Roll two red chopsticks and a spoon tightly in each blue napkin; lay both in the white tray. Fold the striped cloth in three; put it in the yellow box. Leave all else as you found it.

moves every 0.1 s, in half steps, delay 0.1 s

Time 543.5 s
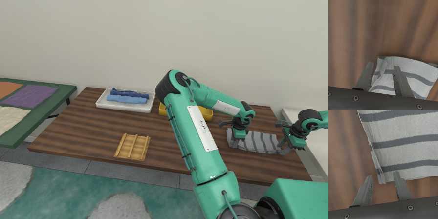C538 R654666389492600505515496599038e736577347 L598667398510600503515496599038e513571371

R494498460494500500500 L493498462e499494496
R494488466497500500504 L494488466500500500504e492490492
R496474476 L497474475e492488489
R497470486 L497470486e493488490
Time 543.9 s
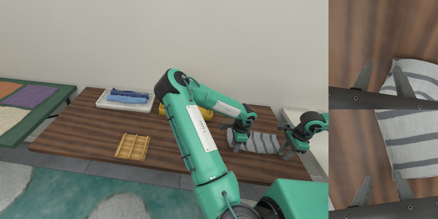C538 R653665382491600501515500599042e737577346 L597665391509600499515499599042e512570369

R499482493 L497482494e496496496
Le501502501
L500500500
hold
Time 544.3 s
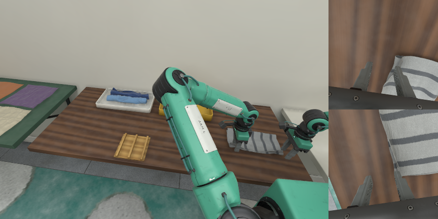C538 R653662381491600501515500599042e738575345 L596662390509600499515499599042e511568368

hold
hold
L500498497
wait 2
R501490501501484499503 L500488503500516500503
R501480507501468499500 L499480507501532501500
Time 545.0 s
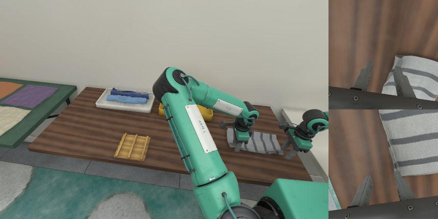C538 R653661381492600501513500599042e738575345 L597662390508600499517499599042e511568368

R501480510501464499500 L500480511501536501500
R504484513501464499500e497502503 L501484513501538501500
R506488517501464499500e499504504 L501486516501538501500
R504488518501462499500e499508507 L500488517501536501500
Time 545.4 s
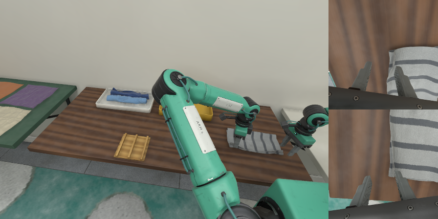C538 R654658384493600500485499599045e738575345 L597658393507600498544499590045e510570368

R504492518501462499500e497508508 L501492518501536501500
R506494517501464499500 L503494520503536500500
R506494520501464499500 L501494521503536500500e508510508
R506496520501464499500 L500494520501536501500
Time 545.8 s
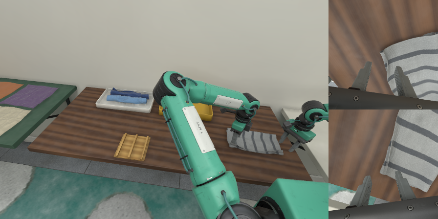C538 R655656388494600499458498591045e738577346 L597657398506600498567498574045e510572370

R506498520503464497500 L500496520501538501500
R506500520503464497500 L501498521503538500500
R507500521501464499500 L501500521503536500500
R506500520501464499500 L501500521503536503500
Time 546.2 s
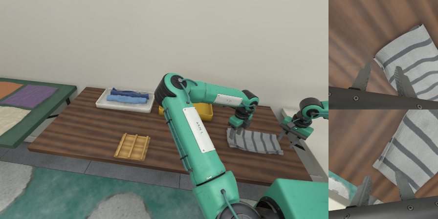C538 R657656393496600499434498575045e737579348 L597656403504600498585498552045e512575372

R506502520501464499500e491506511 L501502521503536503500e513510510
R506504520501464499500 L501504518503536500500e511510509
R504504518503464497500 L500504520503536500500
R504504518503462497500 L500504520501538501500
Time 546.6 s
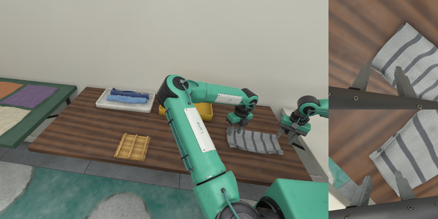C538 R658657398497600499416498554045e737581349 L598657408502600499597498526045e513577374

R504506518501462499500 L501506518501538501500
R504510518501464499500 L501510518501536501500
R503512517501464499500 L500512517503536500500
R503512514501466499500e490510513 L500512514503534500500
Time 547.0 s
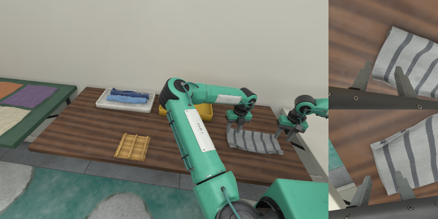C538 R659659402499600500404499528045e736584352 L598659412501600499600499497045e515581376

R501506507501480499500 L500506508501520501500
L500500500501506501500
hold
hold
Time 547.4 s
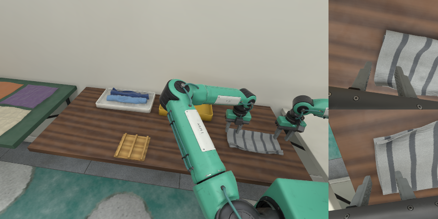C538 R660661404500600500401500515045e735585353 L598661414500600500599500484045e516583377

R499514499501500507500 L501516499499500493500
R499530499503500511500 L504534499499500487500e487526504
R499538499501500507500 L501540499499500490500
R499534499500500503500 L500534497
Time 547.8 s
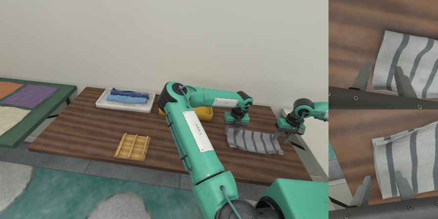C538 R660665404495600501401495515045e737588352 L598666414505600499599495484045e514585377

R500526497 L499526499
R500518497 L500518497
R500512497 L500514497
R499508499 L499508499
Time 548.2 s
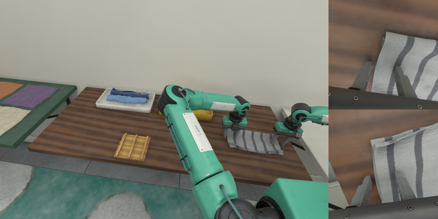C538 R659671404494600501401494515045e737592353 L598672414506600499599494484045e514589378

L500502500
hold
hold
R499502499500500497500 L499502499501500501500
R499504499 L499504499501500504500
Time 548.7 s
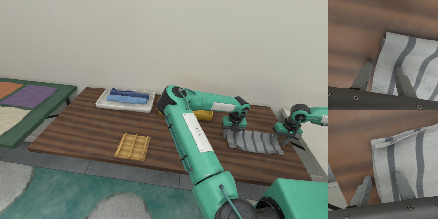C538 R659672404494600501401494515045e737592353 L598672414506600499599494484045e514590378

R499504499500500497500
R500504497499500499497 L500504500499500501497
R499504499 L501504499
R497504500500500500496 L503504497500500500495
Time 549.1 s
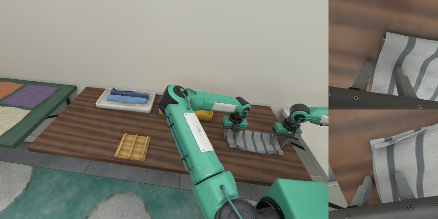C538 R659672404496600501401496515042e736592354 L598672414504600499599496484043e515589379

R496504499 L503504497
R496506499499500499496 L503504497501500501496
R496506499
R496506499500500497496 L503504497499500501496
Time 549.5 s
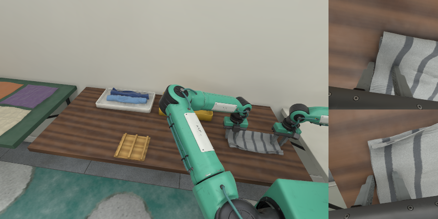C538 R658672404495600501401495515034e736592354 L600672414504600500599496484034e516589379

R496506499 L504504499
R496506499499500499496 L503506497500500500496
R496506499 L503506497
R496506499500500500496 L503506497499500501495
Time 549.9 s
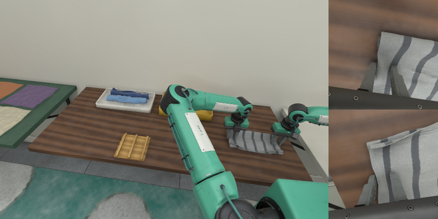C538 R657672404496600501401496515027e735592355 L600672414504600500599496484027e516589379

R496506499 L506506497
R496506499499500499496 L504506496501500501496
L504506496
R496508499499500499496 L503506497499500501495
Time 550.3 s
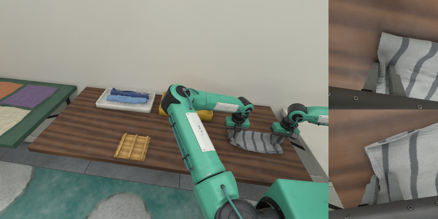C538 R656672404496600501401496515019e734592356 L601672414504600500599496485019e517589379

R494508500 L504506496
R496508499500500500495 L503508497500500500496
R496508499 L503508497
R496508499499502499497 L503508497499500501497
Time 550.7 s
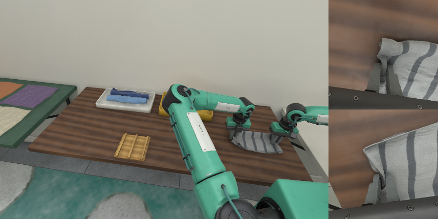C538 R655672405496600501401496515010e733592356 L602672413504600500599496485011e518589380

R496508499 L504508496
R496508499500500500500 L503508497
R496508499 L503508497
R496508499e492498506
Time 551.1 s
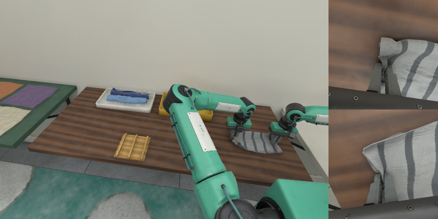C538 R655672405496600501401496516006e733592357 L603672413504600500599496485008e519589380

L501508496
hold
hold
R499498499500500503500 L500498497499500496500
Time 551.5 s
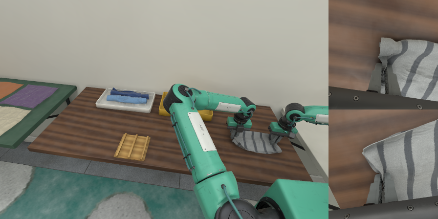C538 R654672405496600501401496516006e732591357 L603672413504600500599497485008e519589380

R499488499501500507500 L499486496499500493500
R499478499501500510500 L499476496497500492495e484494493
R500468497501500510495 L499468496499500490500
R500466497503500508500 L500466497499500490500
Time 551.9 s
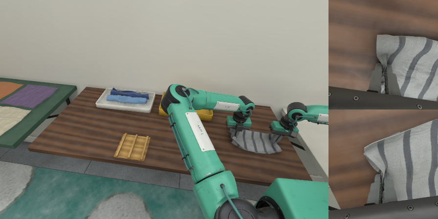C538 R654669405492600501402492515005e735591355 L603670413508600499599492485003e517588379

R501466499503500508500 L499468499499500490500
R500468500500500508500 L499468501499500493500
R500466500500500508500 L499466501499500493500
R501466501501500507500 L499466501499500493500
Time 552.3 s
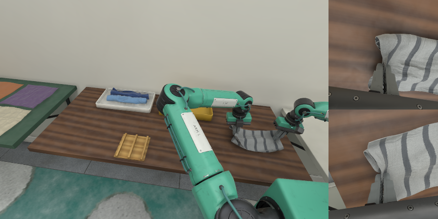C538 R654662405485599502402485515004e738590352 L603663413514599498598485485003e513587377

R500470503501500507500 L499470501499500493500
R500474503 L500474503500500494500
R501478501501500504500 L499478501
R500486500 L499486499500500497500
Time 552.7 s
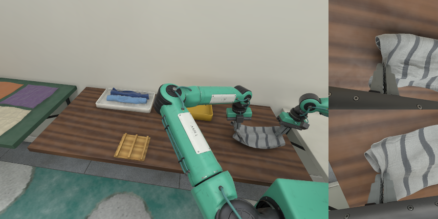C538 R655656406481598503403480515004e740589350 L603656414520598497597480485003e510587376

hold
hold
hold
hold
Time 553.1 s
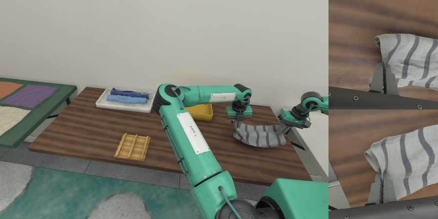C538 R655654406479598504403479515004e741589349 L603654414521598497597479485003e509586375

hold
B501505500
B501515500
B502525500
L492498500 B503534501
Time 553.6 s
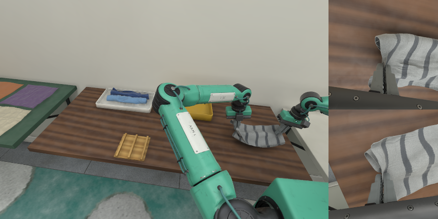C538 R653654406479598504404478515004e738589349 L601654415520598497597480485003e506586376

B504543501
B504551501
B505556501
B505561501
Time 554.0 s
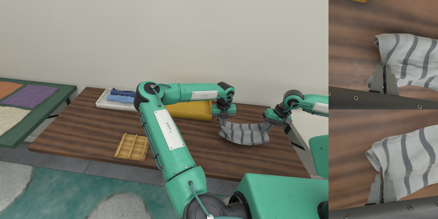C538 R634654409479598503403479515004e719589353 L582654418521598497597479485003e488586378

B505564501
B506566501
B506566501
B506564501
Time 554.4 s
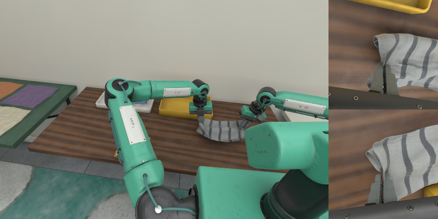C538 R605654414479598503403479514004e691589357 L553654422521598497597479486003e460586383

R501498499 B505561501
B505556501
B504550501
B503542501
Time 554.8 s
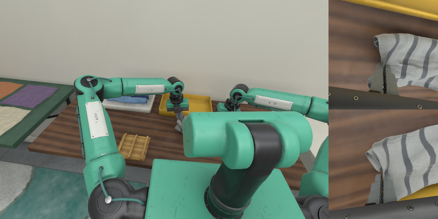C538 R577654418479598503403479514004e664589362 L526654426521598497597479486003e432586386

B503533501
B502524501
B501514500
hold
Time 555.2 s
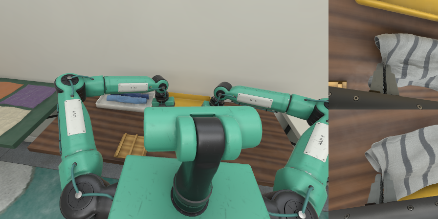C538 R561654421480598503403479514004e648589365 L510654428521598497597479486003e417586388

hold
hold
hold
hold
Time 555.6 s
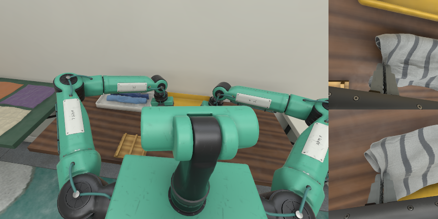C538 R561654421479598503403479514004e647589365 L509654428521598497597479486003e416586389

R500482508 L499484507
R503468517 L503470517
R503462523 L504464521
R503464525 L504464524
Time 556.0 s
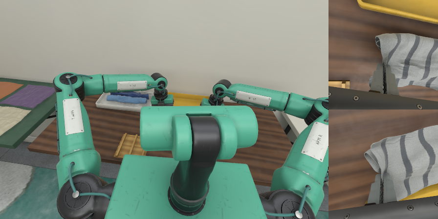C538 R561651423479598503403479514004e647588365 L509651431521598497597479486003e416586389

R504468530 L504468530
R503472534 L504472533
R506478540501500499500 L506476540
R506482545e476494518 L506482545503500500500
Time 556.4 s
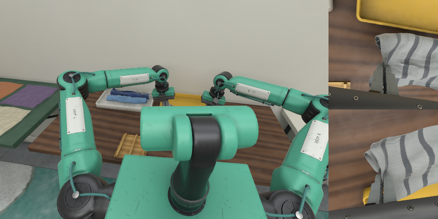C538 R562644430479598503403479514004e644587367 L510644437521598497597479486003e420584390

R504484550504498499500e473492518 L507484550506500500500
R506484554507498499500 L507484552508498500500
R507488555506500497500 L508488554507498501500e540498511
R508492557506500497500 L508490557504500501500
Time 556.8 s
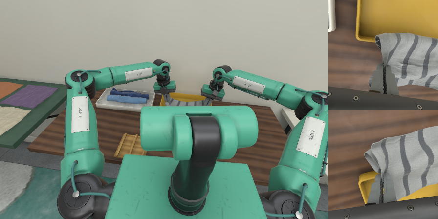C538 R564641441480598505403480513004e639585370 L512641448521598500597480486003e426584392

R508496559 L507494558504500501500
R507498561501500499500 L507500558
R507502561500500497500 L508500559501498501500
R506502559499500496500 L508502559500498503500
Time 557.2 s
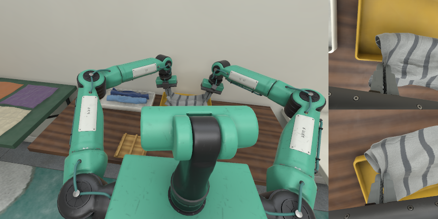C538 R566640455482598507403481512004e631587376 L514640462519598502597481486003e436586395

R507504555 L507504555500500506500
R506508548500500497500 L507508550
R506516540499500496500 L506516540500500503500
R503526531496500496500 L504524530497498503500
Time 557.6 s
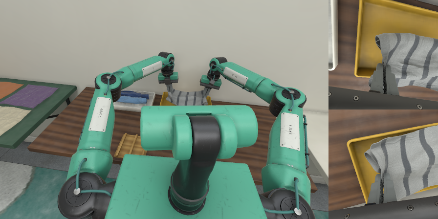C538 R567641468484599505402483512004e621590382 L515642475517599501598484486003e450590399

R501536521496500499500 L501538521496498504500
R501546513496500499500 L501546513
R500546506 L501546504500500503500
R500542500500500497500 L499542499500500503500
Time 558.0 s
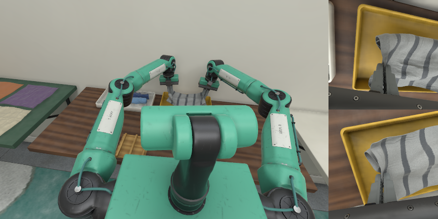C538 R568650473486599502402486513004e614595387 L516650480514599499598486488003e461597400

R499536496e490514507 L499538496
R499532496500500497500 L499534496501500501500
R499518499 L497520497
hold
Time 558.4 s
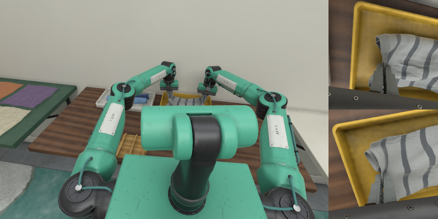C538 R568659474488599501402488513004e613598387 L516659480512599499598487488003e461601401

hold
R499496496
hold
hold
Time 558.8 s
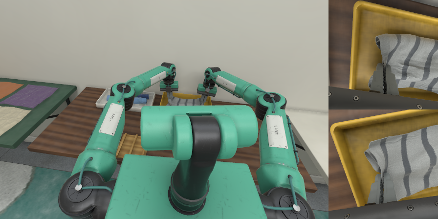C538 R568660474488599501402488513004e613599388 L516660481512599499598488488003e461602401

R499504499501498499500 L500506497500500503500
R500514497500498497500 L499514496
R500520497500500494500 L499518496500500506500
R499520499499500493500 L497520497501500507500
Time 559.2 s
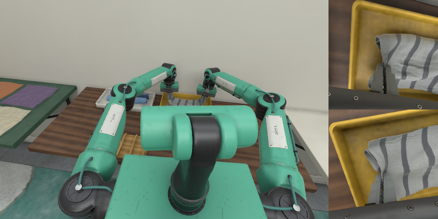C538 R568661474489599501401489512004e613600388 L516662480511599499599489487003e462603401

R497520497499500493500 L499522496501500507500
R500520497500500494500 L499522496501500507500
R500520497500500494500 L500518497
R500516497500500494500 L500514497501500504500
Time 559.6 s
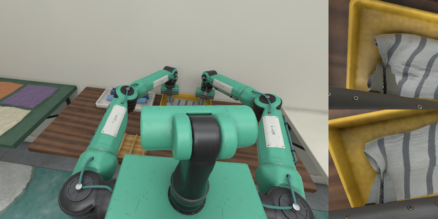C538 R568666474494600501401494512004e611601389 L516667480506600499599494487003e464605401

R499508496 L497508497
hold
hold
L499500496
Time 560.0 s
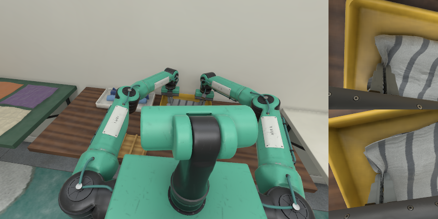C538 R568669474496600501401496512004e610602389 L516669481504600500599496487003e465606401

R499498499500500500510 L499500496500500500510
R503498497500500500508 L494500497500500500509
R506498497500500500514 L492500497500500500511
R508496497 L490496499
R507494496500500500515 L490494499500500500515
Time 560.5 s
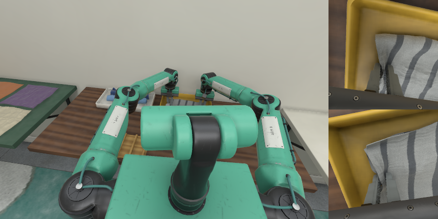C538 R569669474496600500401496513015e610602389 L515670481504600500599496487015e464606401

R507494496 L492494497
R506492497500500500503 L493492496500500500503
R504484499 L494484497
R503474497 L497474497
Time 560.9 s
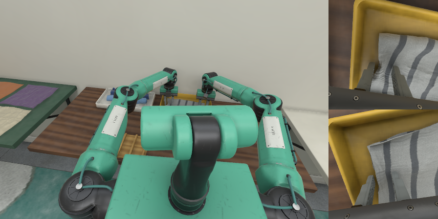C538 R570668473496600500401496512033e611602389 L514669481504600499599496487033e463605401

R500462497 L499462496
R500452497 L499452496
R500444497 L497446497
R499446496 L499446496
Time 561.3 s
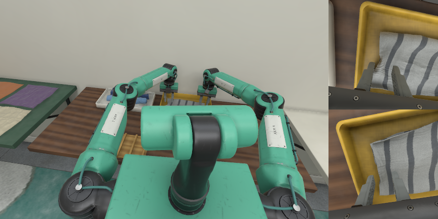C538 R571661473496600500401496512033e611598388 L513661481504600499599496487033e463602401

R497466497 L499464496
hold
hold
hold
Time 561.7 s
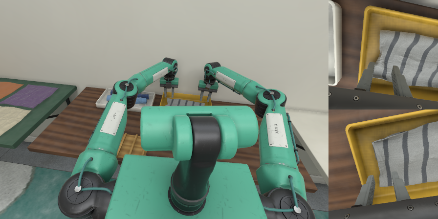C538 R571653473496600500401496512033e611595388 L513654481504600499599496487033e464598400

hold
hold
R499496496 L497496494
hold
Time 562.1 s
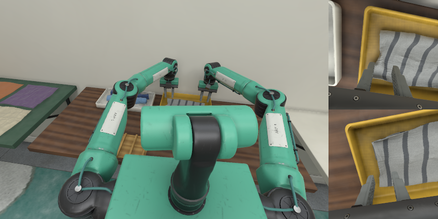C538 R571653473496600500401496512033e611595388 L513654481504600499599496487033e464598400

hold
hold
R501474476501500499500 L492474475e476472496
R503450452500500497540 L483452452501500501540e442450493
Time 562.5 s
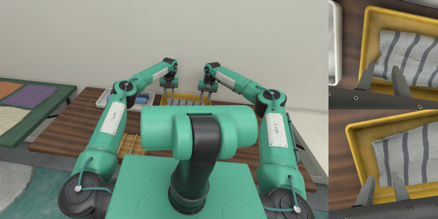C538 R570653473496600500401496512033e611595388 L513653480504600499599496487033e464598400

R503446435500498497540 L475446435501498501540
R503460429500498500540 L473460428500498500540
R504472428500500500521e550472468 L472472429497498500527
R506476426499498499500e545472466 L472476429
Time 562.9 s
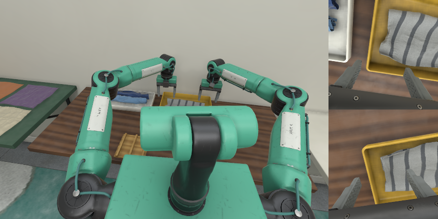C538 R572643459498600501401497512090e622587381 L508643466503600501599497488090e446586397

R504478425 L470478425499498501500
R504482422 L470480422
R506484421 L472484424
R506484424499498499500 L473486425499498501500e449480474
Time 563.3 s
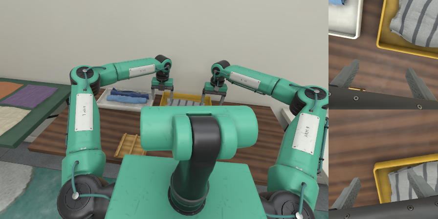C538 R573639442498600501401498511090e634582372 L502639450502600500599498489090e431580392

R504488422 L473488425e453478473
R503488421 L473488422
R504488422e531486466 L473490422499498501500
R504490422499498499500 L475490424
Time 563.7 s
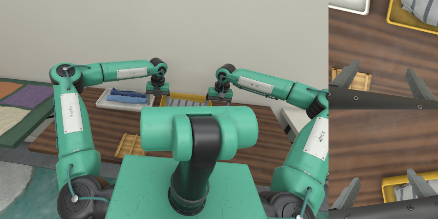C538 R574636425499600501400499510090e643580364 L497637434501600501600499490090e418575385

R503492421 L476492422
R503494421 L479494422499498501500
R504494422499498499500 L480496424e468488473
R503496426 L482496428
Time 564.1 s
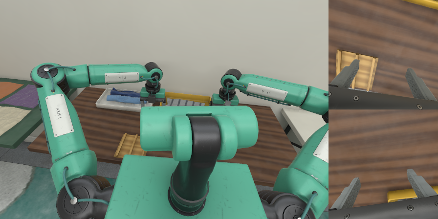C538 R575635408500600500400500509090e651578356 L492635417501600500600500492090e408573379

R501498453 L489498452
hold
hold
hold
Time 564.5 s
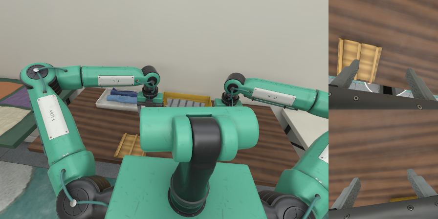C538 R575635400500600500400500508090e654578351 L490635409500600500600500492090e404571375

hold
hold
hold
L500498500
